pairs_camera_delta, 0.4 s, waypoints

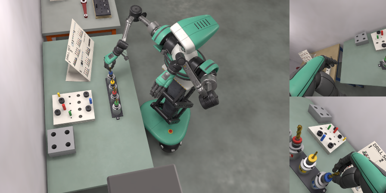R -255 -211 2041, -8 51 85, -88 37 -30, 4, tips 14 37 125, 25 57 126, 6 54 125, -10 42 59, -22 40 53. L 83 -49 1559, -8 52 85, 74 -54 40, 96, tips 15 12 123, 21 -106 124, 4 -106 125, -13 -107 122, -28 -104 102. Base. Camera 1834, 8 -52 -85

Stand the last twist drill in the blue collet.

R: position x=+0 y=+0 z=+1 rotation rx=+0.0 ry=+0.0 rz=+0.0 grip=+11 thumb thumb_x=+0 thumb_y=-7 thumb_z=-1 index index_x=+0 index_y=+7 index_z=-1 middle middle_x=+0 middle_y=+8 middle_z=-1 ring ring_x=+0 ring_y=+0 ring_z=+1 little little_x=+0 little_y=+0 little_z=+1 | L: position x=-1 y=+0 z=+0 | base forward=+0 left=+0 turn_left=+0.0
